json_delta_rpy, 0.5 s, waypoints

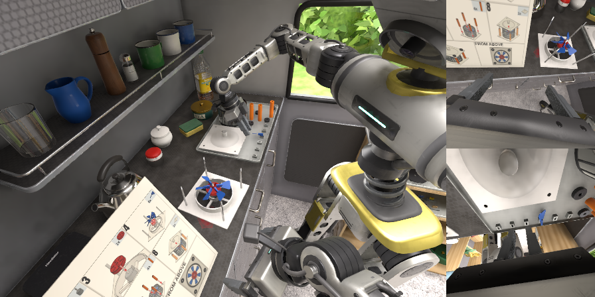R 246 -396 939, -41 21 -89, -46 -89 0, 22. L 390 106 1002, 43 -47 -77, -74 -67 0, 110. Base. Camera 441 306 1491, -10 -74 -66, -98 20 -8

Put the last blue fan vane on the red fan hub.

{"right": {"position": {"x": -39.7, "y": -45.2, "z": -6.6}, "rotation": {"roll": 0.3, "pitch": 0.2, "yaw": -3.5}}, "left": {"position": {"x": 0.0, "y": -0.1, "z": 0.1}}, "base": {"forward": 0.1, "left": 0.1, "turn_left": 0.0}}
